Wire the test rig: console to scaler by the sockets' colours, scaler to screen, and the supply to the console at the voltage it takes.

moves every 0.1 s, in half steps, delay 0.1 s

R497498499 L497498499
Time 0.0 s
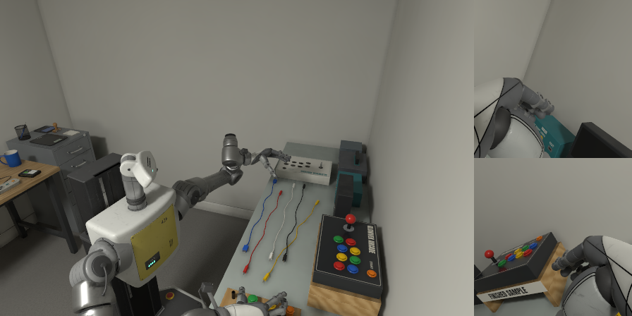C528 R512684394533540586594494466104t509490633i525612635m507613635r489613631e416729336 L544661539580545462447527420104t509510633i525388635m506387635r489387631e485705599

R497494499 L497494499
R497486499e501488502 L497484499e500486500
R497474499e499476503 L496472501e500476500
R496462501e501464502 L496462499e500464500
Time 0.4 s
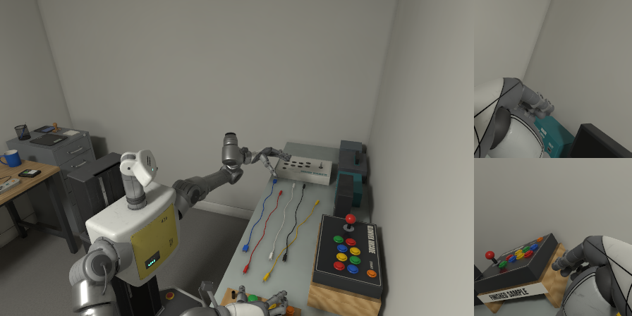C528 R512681394533540586594494466104t509490633i525612635m507613635r489613631e416727336 L544659538580545462447527420104t509510633i525388635m506387635r489387631e486704599

R496454501e502456499 L496454499e503454501
R497446499e506450498 L497446499e504446501
R497450499e504454499 L497448499e504448501
R497454499e502458499 L497452499e502454499
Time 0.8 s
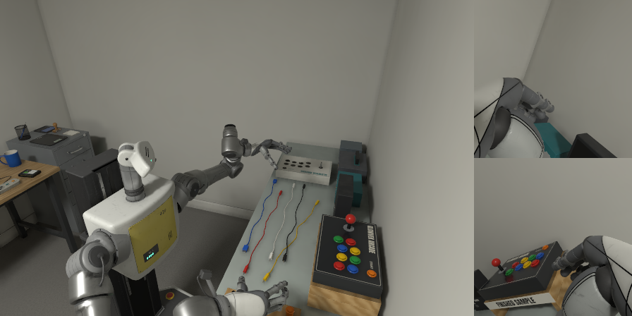C528 R512671394533540585594494466104t509490633i525612635m507613635r489613631e416718336 L544648539580545462447527420104t509510633i525388635m506387635r489387631e486694599

R497456499e501460502 L497456499e500458500
R497456499e501460502 L496456499e498458501
R498458501e500460500 L496458499e500460500
R498458501e500460500 L497456499e500460500
